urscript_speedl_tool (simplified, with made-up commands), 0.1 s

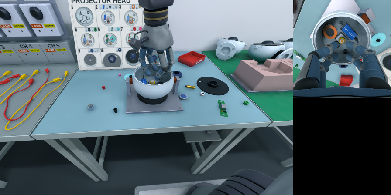R 33 212 359, 7 99 8, -75 0 66, 20, tips 19 -18 147, 18 18 147, -18 17 146, -18 -17 147. Base. Head -4 43. Camera 1071, 0 68 73, 100 0 0

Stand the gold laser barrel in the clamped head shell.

speedl(in_tool([-0.007, -0.003, -0.070, 0.00, 0.00, 0.00]), a=5)
rq_move(214)
set_thumb([0.000, 0.000, 0.000])
set_index([0.000, 0.000, 0.000])
set_middle([0.000, 0.013, 0.000])
set_ring([0.000, 0.000, 0.000])
set_base([0.000, 0.000, 0.00])
set_head([0.00, 0.00])
